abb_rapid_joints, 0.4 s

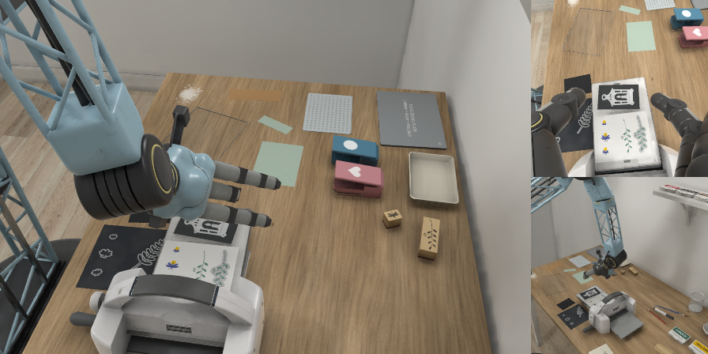R joints 39 50 9 119 44 45 -63, 530 -88 980, 2 69 -72, 99 -12 -9, 88, tips 0 -58 176, 30 123 158, 0 53 178, -30 123 158. Torso joints 689. Camera 735 -637 1557, -12 70 -70, 99 15 -1
MoveAbsJ [39.1,49.8,9.4,119.1,44.3,45.4,-63.3], vmax, fine, tool0;
g_MoveTo 87.8;
Set_thumb [0.0,-57.9,176.4];
Set_index [30.3,123.2,158.4];
Set_middle [0.0,53.3,178.1];
Set_ring [-30.3,123.2,158.4];
Set_torso [689.5];

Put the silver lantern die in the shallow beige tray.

MoveAbsJ [31.6,49.8,8.1,120.6,36.9,37.1,-66.4], vmax, fine, tool0;
g_MoveTo 66.7;
Set_thumb [0.0,-46.1,171.9];
Set_index [30.3,124.9,156.8];
Set_middle [0.0,42.1,171.6];
Set_ring [-30.3,124.9,156.8];
